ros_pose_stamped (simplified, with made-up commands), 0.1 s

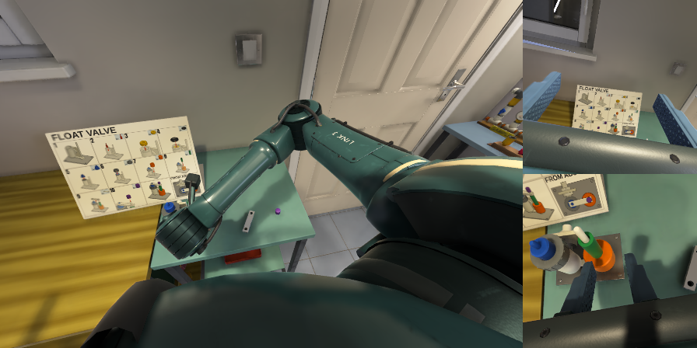R 418 -33 112, 66 -15 -73, -23 -97 -1, 35. L 285 355 565, 92 -39 -7, -39 -92 -1, 110. Base. Head -30 45. Camera 99 -40 536, 61 -35 -71, -50 -86 0
right_pose: {position: {x: 0.4181, y: -0.0335, z: 0.1116}, orientation: {x: 0.924, y: -0.110, z: 0.363, w: 0.037}}
right_gripper: {position: 0.0351}
left_pose: {position: {x: 0.2854, y: 0.3551, z: 0.5646}, orientation: {x: 0.716, y: -0.147, z: 0.669, w: 0.133}}
left_gripper: {position: 0.1100}
base: {forward: 0.0000, left: 0.0000, turn_left: 0.000}
head: {pan: -0.528, tilt: 0.793}

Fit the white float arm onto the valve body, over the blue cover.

right_pose: {position: {x: 0.3957, y: -0.0646, z: 0.1010}, orientation: {x: 0.920, y: -0.177, z: 0.345, w: 0.061}}
left_pose: {position: {x: 0.2855, y: 0.3545, z: 0.5648}, orientation: {x: 0.716, y: -0.147, z: 0.669, w: 0.133}}
base: {forward: -0.0002, left: -0.0001, turn_left: 0.000}
head: {pan: -0.526, tilt: 0.791}
